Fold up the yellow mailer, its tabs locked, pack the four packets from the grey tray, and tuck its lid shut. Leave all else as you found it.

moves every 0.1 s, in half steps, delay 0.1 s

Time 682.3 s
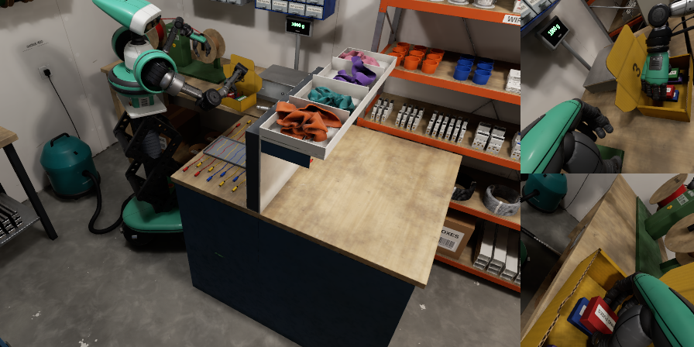C539 R455768777511598513424500565037t515519625i521572625m505572626r487568621l472568609e435727683 L411718811507600501401507488035t515478624i521429626m504428625r488428621l473426609e335739804

hold
Rt501509499i500494499m500497499
Rt500503500i500498500m500499500
Rt500499500i500501500m500501500r500501500l500501500
Rt500499500i500501500m500502500r500502500l500502500
Rt500499500i500502500m500502500r500503500l500503500
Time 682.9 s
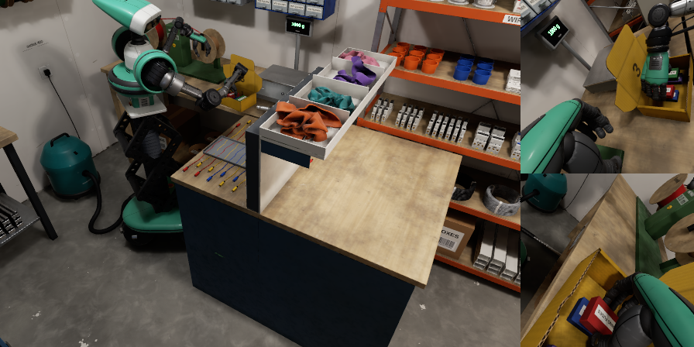C539 R455768777511598513424500565041t515517625i521573626m504573626r487569621l472569609e435727684 L411718811507600501401507488035t515478624i521429626m504428625r488428621l473426609e335739804

Rt500498500i500502500m500503500r500503500l500503500
Rt500495500i500505500m500506500r500507500l500507500
Rt500493500i500508500m500509500r500512500l501511500
hold
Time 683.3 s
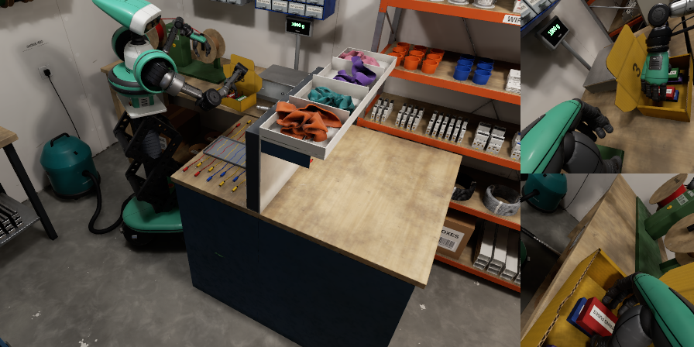C539 R455767777511598513424500565048t515514625i521577626m504578626r487575622l472575609e435727684 L411718811507600501401507488035t515478624i521429626m504428625r488428621l473426609e335739804

Rl501505500
Rl500504500
Rt500500499r501501500
hold
R500492498
R498478498
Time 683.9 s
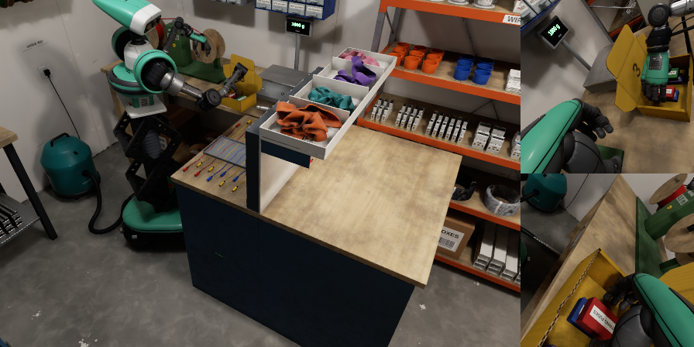C539 R455767777511598513424500565057t515510624i521582626m504583626r488583621l473585609e435727683 L411718811507600501401507488035t515478624i521429626m504428625r488428621l473426609e335739804

R494456495
R491438491
R491438489
R491452489
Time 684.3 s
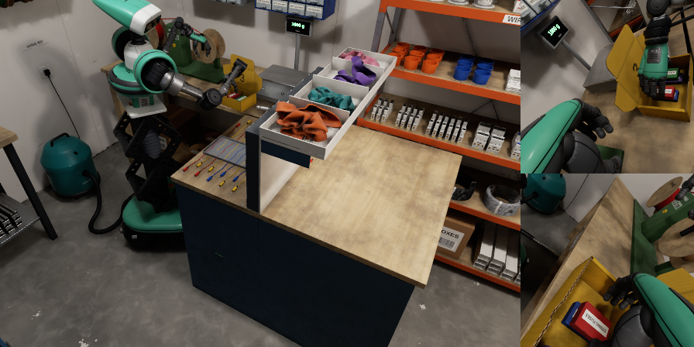C539 R454759776511598514424500565057t515510624i521582626m504583626r488583621l473585609e436725682 L411718811507600501401507488035t515478624i521429626m504428625r488428621l473426609e335739804

R495474493
hold
hold
hold
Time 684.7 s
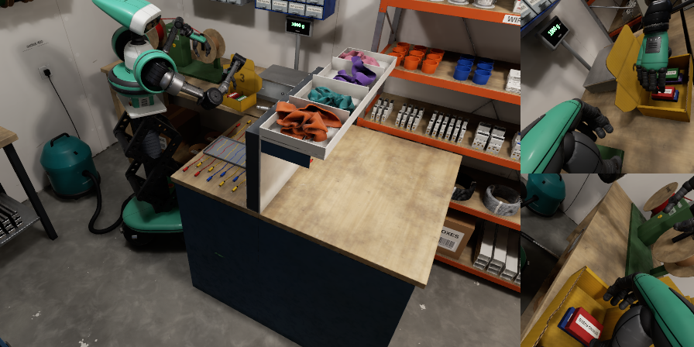C539 R453753774511598513424500565057t515510624i521582626m504583626r488583621l473585609e437724681 L411718811507600501401507488035t515478624i521429626m504428625r488428621l473426609e335739804

R499486490t500495501i500506500m500505500r500506500l500505500 L505504494506506497500t500506500i500494499m500494500r500495500l500494500e483496508
R501474476502498498500t500490501i500511500m500511500r500511500l500510498 L509510489515516494500t500511500i500489499m500489500r500489500l501491500e464494514
R512466461513494493500t500491500i500510499r500510500 L516520480525526489500t500516500i500484500m500485500r500485500l500487500e457500507
R527466451526488487500l500504498 L523526474534536484500t500517500i500483500m500483500r500483500l500488499e456510493
